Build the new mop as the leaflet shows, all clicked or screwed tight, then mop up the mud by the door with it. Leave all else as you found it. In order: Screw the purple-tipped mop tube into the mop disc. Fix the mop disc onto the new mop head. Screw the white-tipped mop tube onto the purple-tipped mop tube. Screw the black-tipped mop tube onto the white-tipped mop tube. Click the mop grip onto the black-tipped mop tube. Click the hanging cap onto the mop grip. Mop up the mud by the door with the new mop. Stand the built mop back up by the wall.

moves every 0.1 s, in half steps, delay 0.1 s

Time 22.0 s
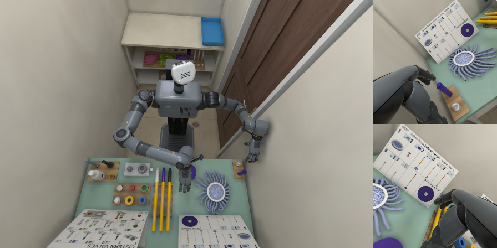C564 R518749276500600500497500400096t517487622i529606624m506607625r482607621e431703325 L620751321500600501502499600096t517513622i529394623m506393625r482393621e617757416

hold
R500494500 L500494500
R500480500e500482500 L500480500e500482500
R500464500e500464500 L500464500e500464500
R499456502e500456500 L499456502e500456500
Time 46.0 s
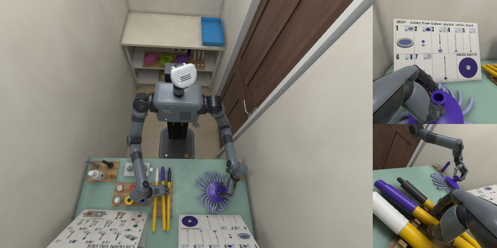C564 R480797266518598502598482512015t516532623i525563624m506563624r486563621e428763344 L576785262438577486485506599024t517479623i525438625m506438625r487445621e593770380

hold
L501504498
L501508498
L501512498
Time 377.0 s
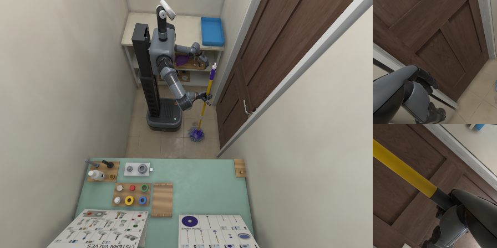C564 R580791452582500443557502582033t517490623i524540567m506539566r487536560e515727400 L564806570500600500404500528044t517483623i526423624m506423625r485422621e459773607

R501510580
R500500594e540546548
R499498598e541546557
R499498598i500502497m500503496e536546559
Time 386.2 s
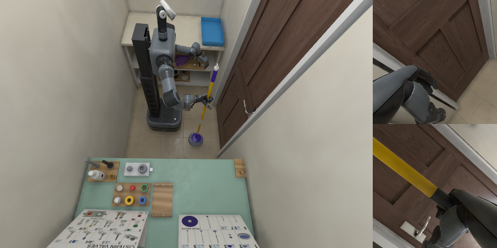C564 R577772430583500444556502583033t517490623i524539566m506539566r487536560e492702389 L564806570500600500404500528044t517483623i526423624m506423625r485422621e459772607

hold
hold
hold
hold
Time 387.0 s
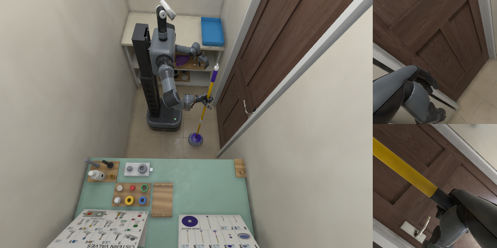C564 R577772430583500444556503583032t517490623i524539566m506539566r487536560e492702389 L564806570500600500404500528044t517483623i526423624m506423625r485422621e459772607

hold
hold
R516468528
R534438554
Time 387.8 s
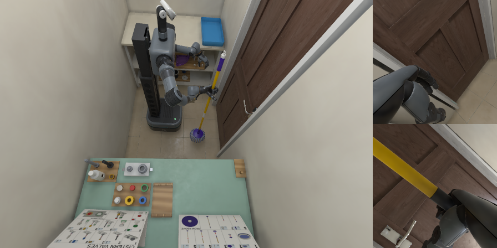C564 R587754446583499445555502583032t517490623i524539566m506539566r487536560e497699391 L564806570500600500404500528044t517483623i526423624m506423625r485422621e459772607

R540424560500496500500
R539420558500496500500
R537418555500496500500
R538416554
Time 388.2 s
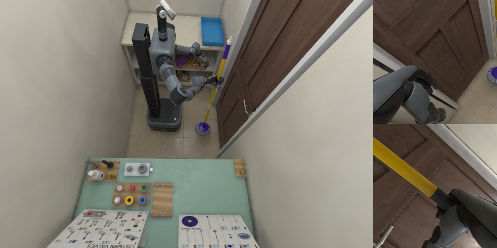C564 R596737459585498447553502585033t517490623i524540566m506539566r487536560e505697394 L564806570500600500404500528044t517483623i526423624m506423625r485422621e459772607

R536414553501496502500e531472520
R537414551501496502500e530466520
R533412548501496502500e527468521
R533408544501496502500e523470520
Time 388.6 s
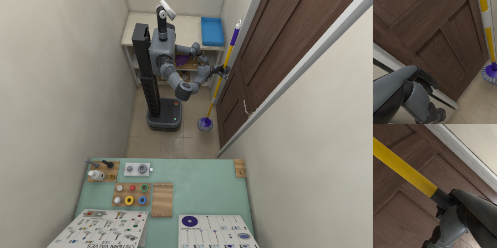C564 R604719470586499449551502586033t517490623i524539566m506539566r487536560e512691398 L564806570500600500404500528044t517483623i526423624m506423625r485422621e459772607

R530404539502496501500e519466520
R527402535500496500500e514464521
R525402535500496500500e513462521
R524402532499496502500e510462522
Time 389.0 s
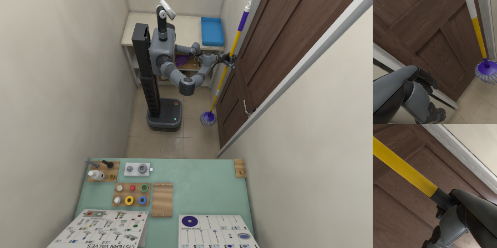C564 R611699478587498451549502587033t517490623i524539566m506539566r487536560e516684403 L564806570500600500404500528044t517483623i526423624m506423625r485422621e459772607

R520400529499496502500e508462521
R515398526501496502500e502462520
R514396521501496502500e500460519
R513394521502496501500e500462521
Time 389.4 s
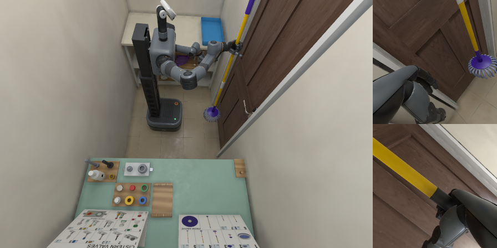C564 R615678483588499453547502588033t517490623i524540566m506539566r487536560e517676407 L564806570500600500404500528044t517483623i526423624m506423625r485422621e459772607

R509394517502496501500e498462520
R508396515499496502500e495462522
R507392511499496502500e494462521
R506392508501496502500e495464524
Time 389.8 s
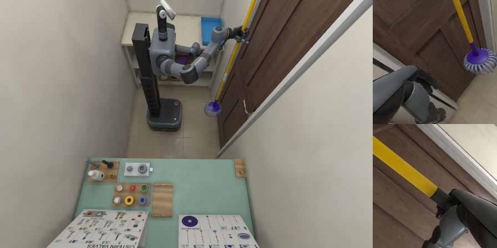C564 R617655487590499456544502590033t517490623i524539566m506539566r487536560e517668412 L564806570500600500404500528044t517483623i526423624m506423625r485422621e459772607

R503392509501496502500e495464524
R501392509500496500500e496464528
R500394506500496500500e495464530
R499394504501496502500e496466532
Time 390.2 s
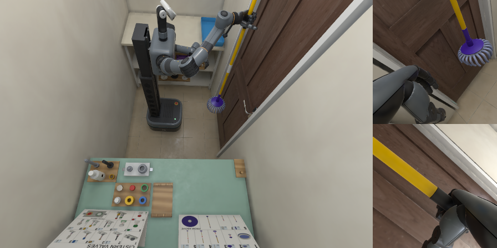C564 R619633489591498458542502591033t517490623i524540566m506539566r487536560e516660418 L564806570500600500404500528044t517483623i526423624m506423625r485422621e459772607

R499392502501496502500e498466535
R499398504499496502500e499468537
R497436503e498478527
R498476501
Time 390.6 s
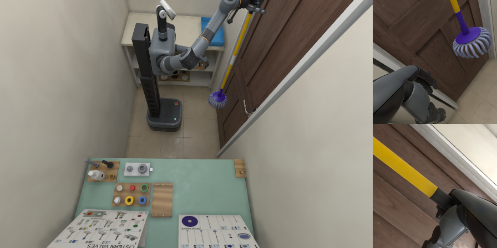C564 R619614489592499461539502592033t517490623i524540566m506539566r487536560e516655424 L564806570500600500404500528044t517483623i526423624m506423625r485422621e459772607

hold
hold
hold
hold
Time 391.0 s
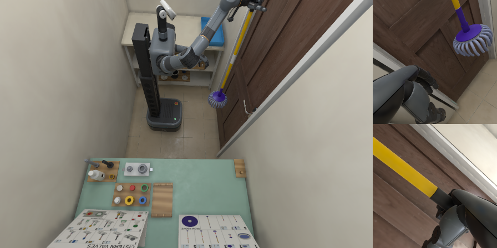C564 R619613489592498461539502592033t517490623i524539566m506539566r487536560e516654425 L564806570500600500404500528044t517483623i526423624m506423625r485422621e459772607

R495498503
hold
hold
hold
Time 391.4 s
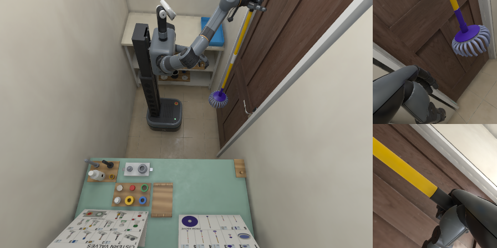C564 R619613489592498461539502592033t517490623i524540566m506539566r487536560e516654425 L564806570500600500404500528044t517483623i526423624m506423625r485422621e459772607

R496496499
R496490501e498492499 L498492499e500494500
R496478501e498480499 L498482499e500482500
R498466501e500468500 L500470500e500470500
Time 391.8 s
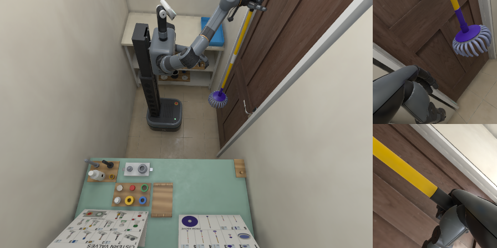C564 R619612489592498461539502592033t517490623i524539566m506539566r487536560e516652425 L564804570500600500404500528044t517483623i526423624m506423625r485422621e459771607

R498458501e500460500 L499460502e500460500
R498450501e499454502 L498450501e500456500
R496442499e498452506 L498442499e501456502
R496446499e499454504 L498448499e503458503
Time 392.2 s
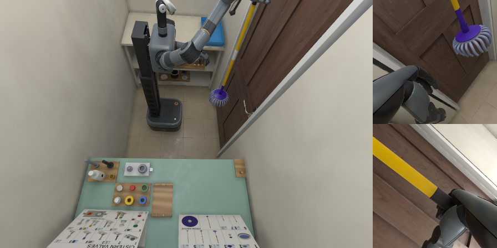C564 R619601489592498461539502592033t517490623i524540566m506539566r487536560e516643426 L564794570500600499404500528044t517483623i526423624m506423625r485422621e459762608

R498452501e499456502 L498456501e502458501
R498456501e500456500 L498460501e500458500
R498456501e498456499 L500458500e500458500
R498456501e498456499 L500458500e500458500
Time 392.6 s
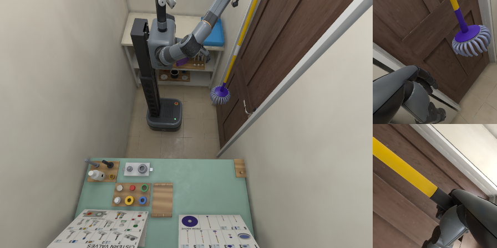C564 R619592489592498461539502592033t517490623i524540566m506539566r487536560e516634426 L564785570500600500404500528044t517483623i526423624m506423625r485422621e459753608

R498454501e500456500 L498456499e500458500
R496454501e500456500 L498456501e500458500
R496456499e498458499 L498458501e500458500
R498456499e498458499 L498460499e500458500
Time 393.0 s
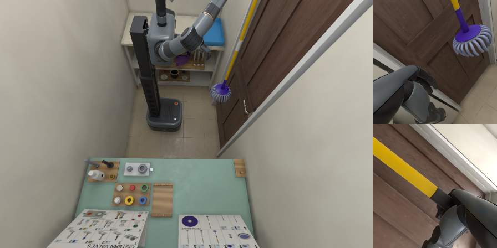C564 R618583489592498461539502592033t517490623i524540566m506539566r487536560e516625426 L564775570500600500404500528044t517483623i526423624m506423625r485422621e459743608

R498456499e500456500 L498458499e500458500
R498456501e498456499 L500458500e500458500
R498456501e498456499 L500458500e500458500
R496454501e498456499 L498456499e500458500
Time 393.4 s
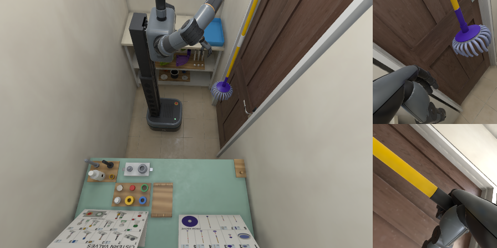C564 R619574489592498461539502592033t517490623i524540566m506539566r487536560e516615426 L565766570500600500404500528044t517483623i526423624m506423625r485422621e459734608

R496458501e499458498 L498460501e498458499
R496468501e498462493 L498470501e496458499
R498480499e499476496 L498482499e498472499
Re499490498 Le498490499
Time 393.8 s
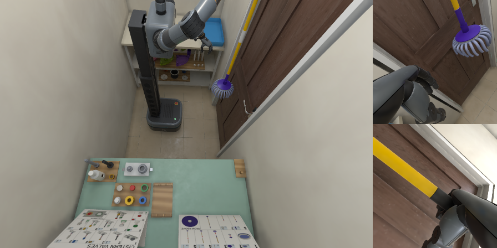C564 R618567489592498461539502592033t517490623i524539566m506539566r487536560e516608425 L564760570500600500404500528044t517483623i526423624m506423625r485422621e459726607

hold
hold
hold
hold
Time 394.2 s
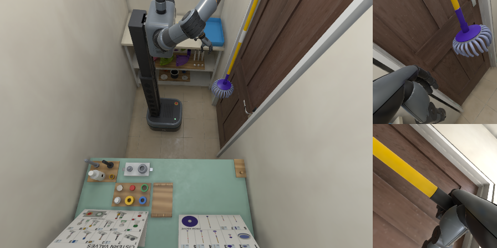C564 R619567489592498461539502592033t517490623i524539566m506539566r487536560e516608425 L565760570500600500404500528044t517483623i526423624m506423625r485422621e459726607

hold
hold
hold
hold
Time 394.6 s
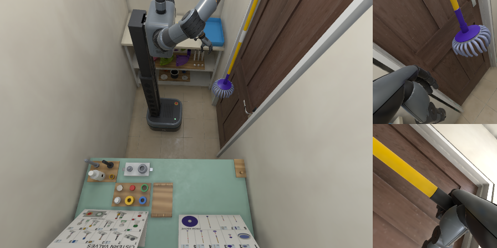C564 R619567489592498461539502592033t517490623i524540566m506539566r487536560e516608425 L564760570500600500404500528044t517483623i526423624m506423625r485422621e459726607

hold
hold
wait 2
B499500496
B498500489
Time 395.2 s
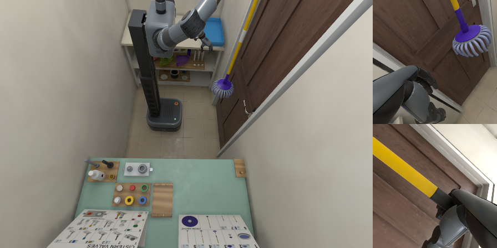C564 R619567489592498461539502592033t517490623i524540566m506539566r487536560e516608425 L564760570500600500404500528044t517483623i526423624m506423625r485422621e459726607

B496500478
B495500468
R494496494 B493500458
B492500450
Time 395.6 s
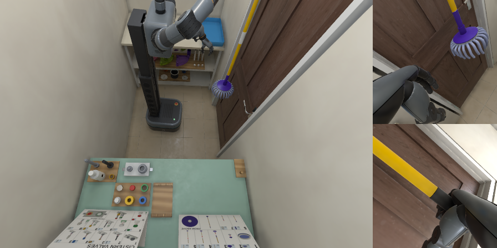C564 R615567479589498454546502589033t517490623i524540566m506539566r487536560e506608421 L566760563500600499406500535044t517483623i526423624m506423625r485422621e465726607

R493496496 L499498498 B490501443
L499498498 B489501437
R494496500 B488501432
B487501427
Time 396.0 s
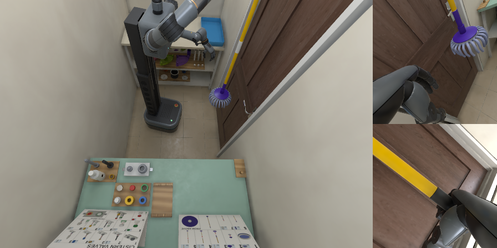C564 R601567452580498440560502580033t517490623i524540566m506539566r487536560e483608414 L568760543500600500414500551044t517483623i526423624m506423625r485422621e477726605

B486501422
B486501419
B486501417
B486501417
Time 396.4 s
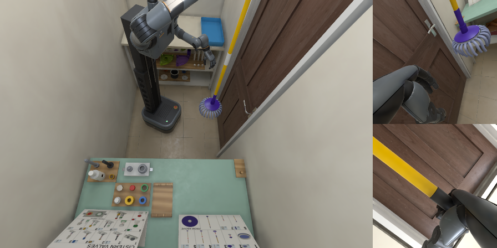C564 R576567422564498423577502564033t517490623i524540566m506539566r487536560e452608412 L566760518500600500428500569044t517483623i526423624m506423625r485422621e491726599

R497496503 B486501418
B486501420
B486501423
B487501427
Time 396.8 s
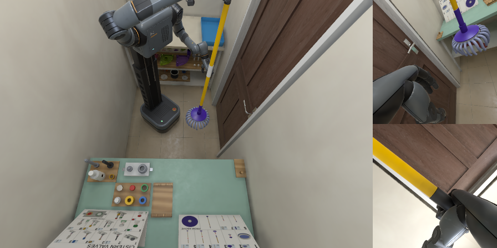C564 R544567397543498410590502543033t517490623i524540566m506539566r487536560e421608418 L557760493500600500447500585044t517483623i526423624m506423625r485422621e504726590

B488501432
B490501439
B491501446
R503498503 B492501454
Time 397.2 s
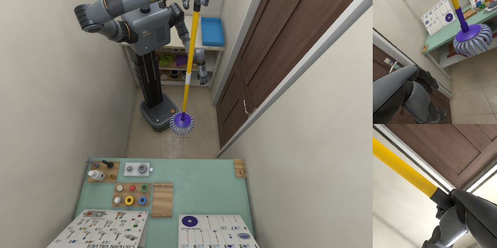C564 R514567384525498403597502525033t517490623i524540566m506539566r487536560e399608428 L545760475500600500464500593044t517483623i526423624m506423625r485422621e513726581

L501500502 B493501463
R503496505 B495501472
B497501481
L501500502 B498501490
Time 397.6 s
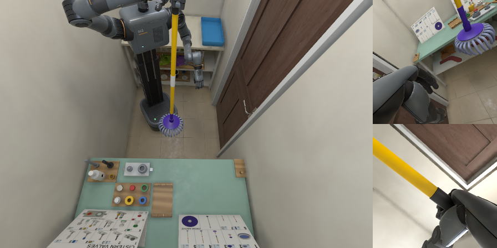C564 R497567379514498401599502514033t517490623i524539566m506539566r487536560e389608434 L538760467500600500475500597044t517483623i526423624m506423625r485422621e516726576

R506498502 L503500503 B505500498
B518501503
R505500497 B533501505
B541500503
